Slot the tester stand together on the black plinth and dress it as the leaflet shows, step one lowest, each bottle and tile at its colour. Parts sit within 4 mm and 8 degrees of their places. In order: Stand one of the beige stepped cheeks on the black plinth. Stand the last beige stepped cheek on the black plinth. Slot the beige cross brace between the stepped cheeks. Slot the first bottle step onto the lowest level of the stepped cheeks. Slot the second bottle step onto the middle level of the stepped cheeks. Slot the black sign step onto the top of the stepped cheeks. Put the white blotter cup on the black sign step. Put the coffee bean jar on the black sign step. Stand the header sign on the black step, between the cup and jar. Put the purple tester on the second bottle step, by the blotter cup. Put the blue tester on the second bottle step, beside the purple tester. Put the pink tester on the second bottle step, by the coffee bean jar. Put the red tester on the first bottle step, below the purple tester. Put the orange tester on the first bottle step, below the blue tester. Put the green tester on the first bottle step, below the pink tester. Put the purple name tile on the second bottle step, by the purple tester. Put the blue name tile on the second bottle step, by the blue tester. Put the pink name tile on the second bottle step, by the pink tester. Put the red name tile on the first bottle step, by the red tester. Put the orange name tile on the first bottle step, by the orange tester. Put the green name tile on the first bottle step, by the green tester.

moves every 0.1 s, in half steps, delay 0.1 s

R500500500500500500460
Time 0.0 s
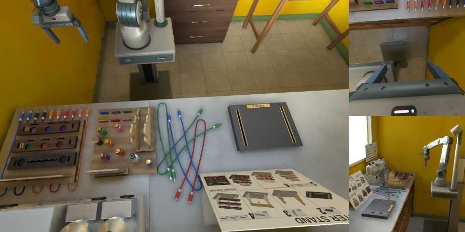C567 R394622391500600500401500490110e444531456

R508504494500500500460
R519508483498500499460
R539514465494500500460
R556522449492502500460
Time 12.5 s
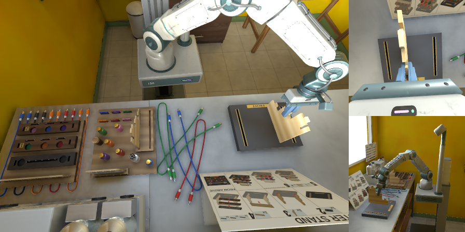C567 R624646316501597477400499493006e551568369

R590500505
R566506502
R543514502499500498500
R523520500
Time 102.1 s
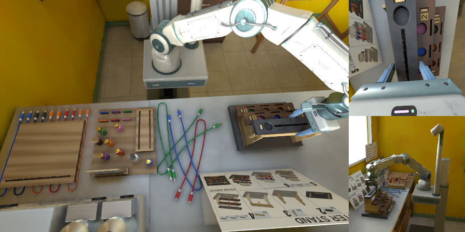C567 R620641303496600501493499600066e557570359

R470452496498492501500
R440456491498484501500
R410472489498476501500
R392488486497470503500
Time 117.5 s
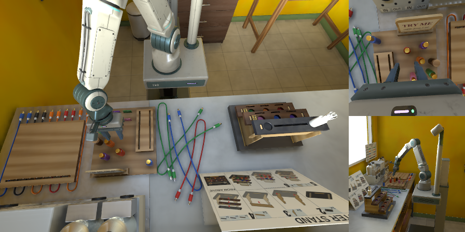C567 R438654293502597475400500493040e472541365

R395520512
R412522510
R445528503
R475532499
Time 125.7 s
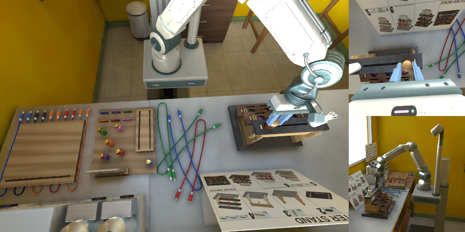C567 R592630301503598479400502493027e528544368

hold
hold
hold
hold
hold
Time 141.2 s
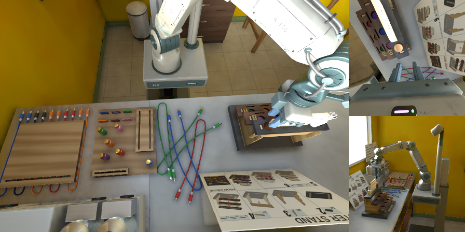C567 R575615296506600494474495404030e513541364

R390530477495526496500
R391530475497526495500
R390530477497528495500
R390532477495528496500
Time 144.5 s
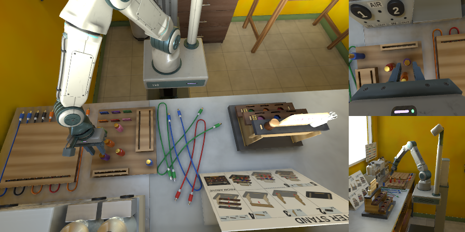C567 R428658278502594466400500494030e465548354

R500534494
R500536494
R500532494500498500500
R502524494
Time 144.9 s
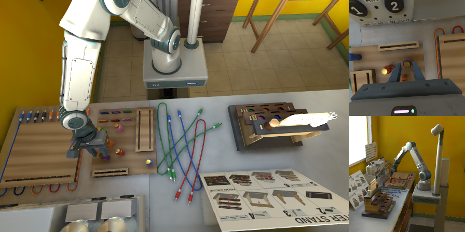C567 R428665277503594465400500493030e462551351

R501512498
hold
hold
R500500500500500500470
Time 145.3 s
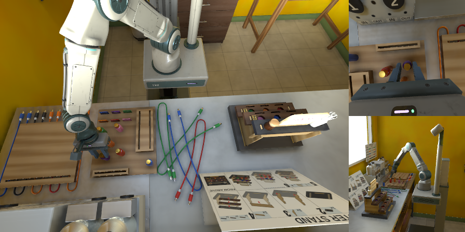C567 R428667276503594465400500493030e462552351

hold
hold
hold
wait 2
R502482499
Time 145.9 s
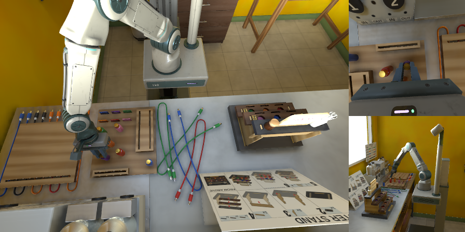C567 R428667276503594465400500493017e462552351

R510462494
R537450479
R566452465
R588456454
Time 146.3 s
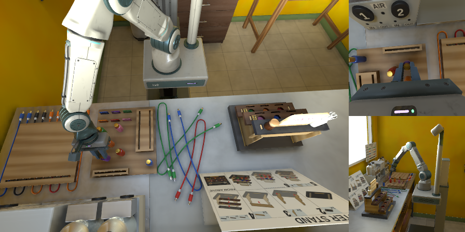C567 R435659272503594465400500493017e468549352

R598456453
R604460463
R608464477
R611468498
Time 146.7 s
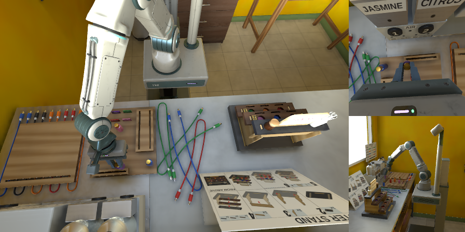C567 R456651265503594466400500493017e481546353

R612472515
R611478533
R608480543
R607482549501500498500
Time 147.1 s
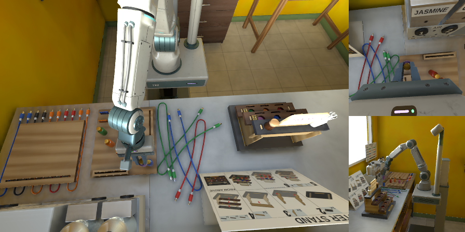C567 R479646270502594466400500493017e492540362

R607482549
R607482547
R607482547
R607482549
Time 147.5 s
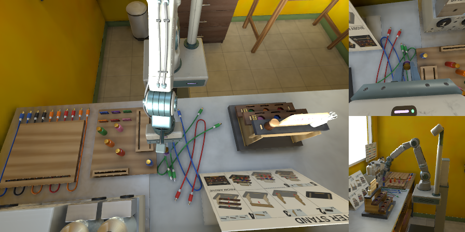C567 R502642280503594466400500493017e499536373

R607482549
R607482549
R607484547
R607484547
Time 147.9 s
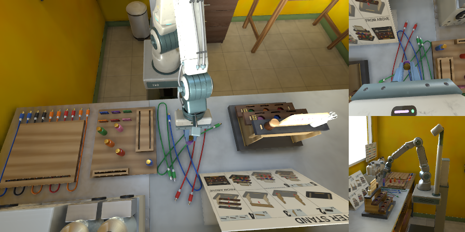C567 R524638290502594466400500493017e503534381

R607482547
R607482549
R607482549
R607482549
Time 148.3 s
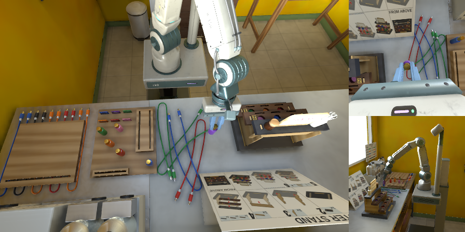C567 R546635301502594466400500493017e506533385

R609482547
R607484547
R607484547e540506507
R607482549
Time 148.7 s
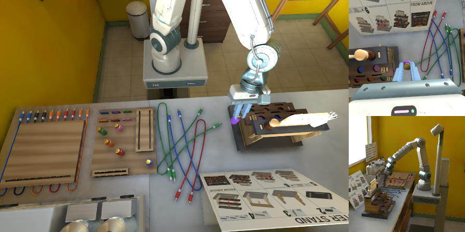C567 R569631310502594466400500493017e513534386

R609482549
R605482546
R608484543
R611488533
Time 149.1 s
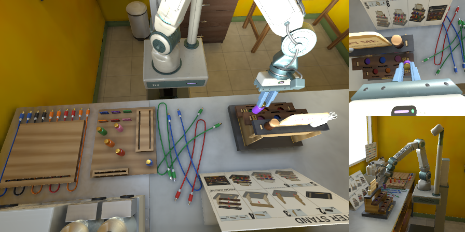C567 R591627320502594466400500493017e523537386

R615496520
R616504500
R615510484
R603516473
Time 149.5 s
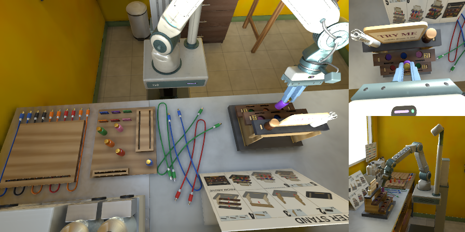C567 R615628321502594466400499493017e540546381

R590518469499500498500
R565520475
R542522483
R521524491
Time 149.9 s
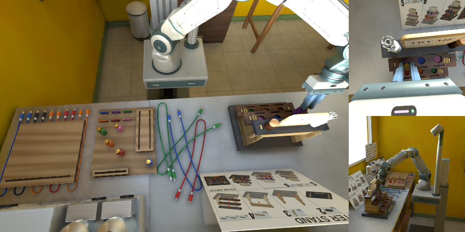C567 R630632316502594466400500493017e552556376

R507524496
R502516499
R500506500
hold
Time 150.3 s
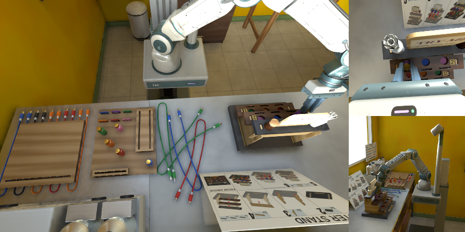C567 R631636316503594466400501493017e554558375

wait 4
R498508499
R498514499
R498518499
R500516500
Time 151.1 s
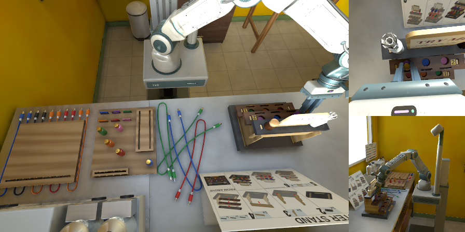C567 R631638316503594466400500493017e554559375

R500518500
R500518500
R500512500
hold
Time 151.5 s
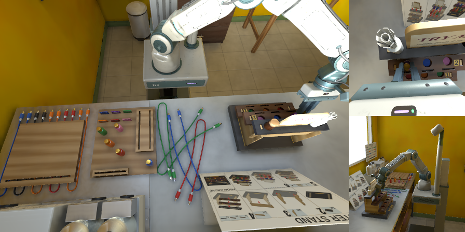C567 R631641316503594466400501493017e555559375

hold
R500504500500500500513
hold
hold
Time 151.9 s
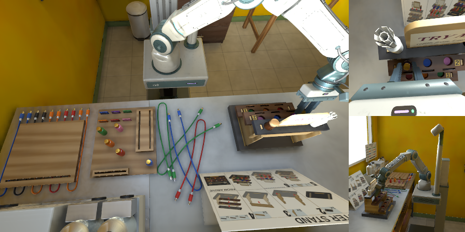C567 R631642316503594465400501493030e555559375

hold
hold
hold
R499480504
R494462507
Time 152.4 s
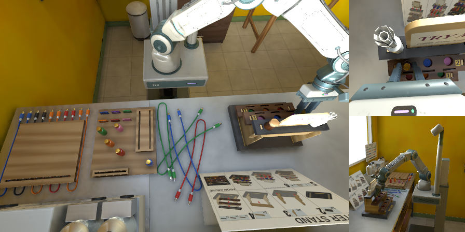C567 R631641316503594466400500493030e555559375

R469450506502500501500
R439454502
R410468493502500501500
R393484490504500501500
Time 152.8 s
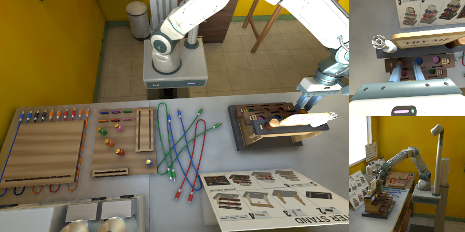C567 R620632316503594466400500493030e545550377

R385496486
R383498486504500501500
R384500484504500501500
R383502480506500502500
